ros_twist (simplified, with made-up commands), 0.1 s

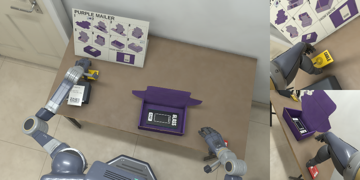R 379 -324 936, 11 9 -99, 76 63 14, 96, tips 15 -11 123, 21 102 125, 4 104 125, -13 105 122, -28 101 104. L 589 393 827, 0 0 -100, -98 -17 0, 75, tips 15 -2 124, 21 -92 126, 4 -92 125, -12 -92 122, -27 -90 109. Base. Camera 107 -60 2279, 30 10 -95, 31 -95 -1

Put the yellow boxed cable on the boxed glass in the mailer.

right_twist: {linear: {x: 0.000, y: 0.000, z: 0.000}, angular: {x: 0.00, y: 0.00, z: 0.00}}
right_gripper: {position: 0.096}
right_thumb: {thumb_x: 0.000, thumb_y: 0.000, thumb_z: 0.000}
right_index: {index_x: 0.000, index_y: 0.000, index_z: 0.000}
right_middle: {middle_x: 0.000, middle_y: 0.000, middle_z: 0.000}
right_ring: {ring_x: 0.000, ring_y: 0.000, ring_z: 0.000}
right_little: {little_x: 0.000, little_y: 0.000, little_z: 0.000}
left_twist: {linear: {x: 0.007, y: 0.007, z: -0.070}, angular: {x: 0.00, y: 0.00, z: 0.00}}
left_gripper: {position: 0.074}
left_thumb: {thumb_x: 0.000, thumb_y: 0.000, thumb_z: 0.000}
left_index: {index_x: 0.000, index_y: 0.000, index_z: 0.000}
left_middle: {middle_x: 0.000, middle_y: 0.000, middle_z: 0.000}
left_ring: {ring_x: 0.000, ring_y: 0.000, ring_z: 0.000}
left_little: {little_x: 0.000, little_y: 0.000, little_z: 0.000}
cmd_vel: {linear: {x: 0.000, y: 0.000}, angular: {z: 0.00}}
